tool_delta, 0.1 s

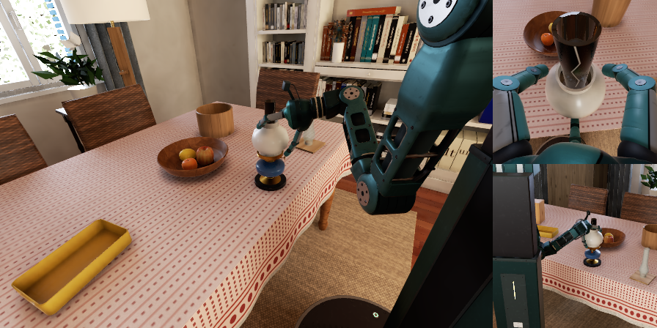R 73 308 725, -59 59 55, 80 40 44, 119, tips 0 -55 152, 49 28 153, -80 46 150. Base. Camera 1296, -3 52 85, 100 6 0

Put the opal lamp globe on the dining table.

R500500500500500500496t500508500i492496500m500500500 B500500500
